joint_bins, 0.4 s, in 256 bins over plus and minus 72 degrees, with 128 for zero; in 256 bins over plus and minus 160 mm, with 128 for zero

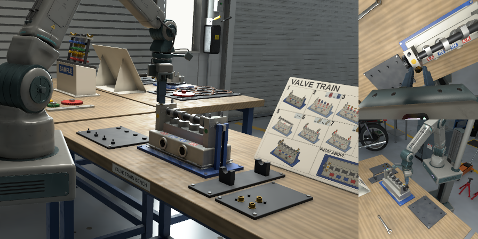R joints -42 27 -15 101 9 53 29, 493 261 997, 0 1 -100, -9 -100 -1, 23. Torso joints 528. Base. Camera 50 -1123 1244, 34 92 -21, 94 -34 4

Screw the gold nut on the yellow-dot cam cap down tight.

141 127 145 127 118 129 46 53 127 128 128 128
